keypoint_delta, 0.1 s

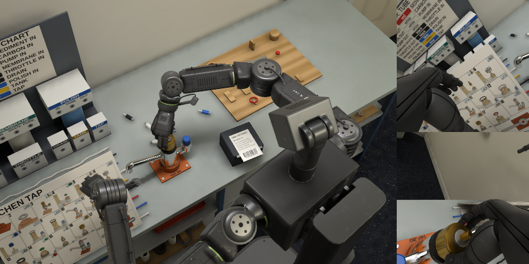R -96 1427 911, 0 100 0, -33 0 -94, 43, tips 13 11 104, 20 67 105, 5 66 105, -8 34 54, -18 33 49. L -260 1297 641, 0 100 0, 65 0 -76, 81, tips 13 10 103, 18 -89 104, 3 -90 105, -11 -90 102, -24 -88 86. Base. Camera 1597, 0 83 55, 100 -1 0

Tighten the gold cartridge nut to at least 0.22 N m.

R500500500499499485504499515t501519497i499490499m500489498r500500499l501500498 L500500500500500500500500500 B500500500
